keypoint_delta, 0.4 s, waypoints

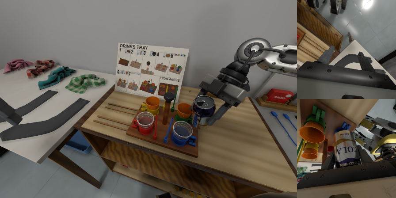R 178 273 234, -44 85 -28, 44 -6 -90, 64. L -360 202 148, 0 100 0, -98 0 -22, 75. Base. Head -13 41. Camera 445, 0 66 75, 100 0 0

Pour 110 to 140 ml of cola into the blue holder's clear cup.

R492503499521510497515507508 L500500500 B500500500
